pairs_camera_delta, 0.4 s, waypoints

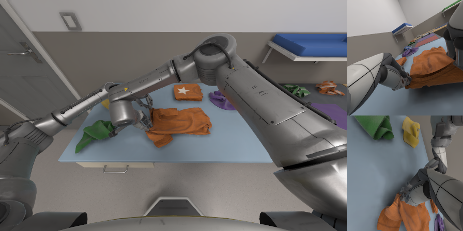R -141 69 615, 44 60 67, -39 -54 74, 0, tips 18 46 134, 26 56 136, 6 53 136, -11 51 132. L -150 -54 727, 43 60 67, -83 56 3, 0, tips 18 -47 134, 26 -53 135, 6 -53 136, -11 -51 132. Base. Head 0 48. Camera 1341, 0 -67 -75

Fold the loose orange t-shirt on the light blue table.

R: position x=-43 y=+24 z=+25 rotation rx=+0.1 ry=+1.0 rz=-0.8 grip=+1 thumb thumb_x=+5 thumb_y=+39 thumb_z=-23 index index_x=-7 index_y=-26 index_z=-13 middle middle_x=-1 middle_y=-14 middle_z=-9 ring ring_x=+0 ring_y=+1 ring_z=+0 | L: position x=-43 y=+22 z=+26 rotation rx=+0.2 ry=+2.1 rz=-0.4 thumb thumb_x=+5 thumb_y=-39 thumb_z=-23 index index_x=-8 index_y=+24 index_z=-12 middle middle_x=+0 middle_y=+14 middle_z=-8 ring ring_x=+0 ring_y=-1 ring_z=+0
